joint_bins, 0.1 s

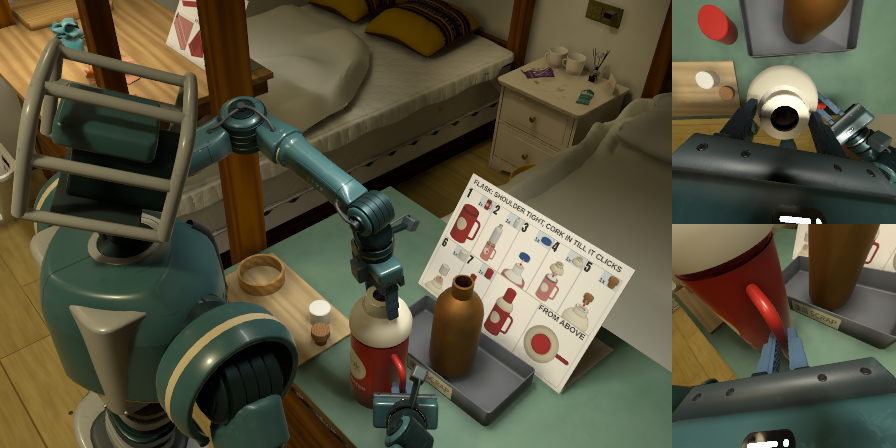R joints -16 38 -7 116 70 -41 -44, 405 -185 108, 58 64 -50, 75 -67 0, 12. L joints 102 0 -102 86 -84 76 72, 430 -93 263, 12 -5 -99, -24 -97 2, 72. Torso joints 489. Base. Camera -194 -727 1156, 49 60 -63, 77 -63 0

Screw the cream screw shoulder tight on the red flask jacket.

128 128 128 128 128 128 128 0 127 127 128 122 135 131 144 167 128 128 128 128
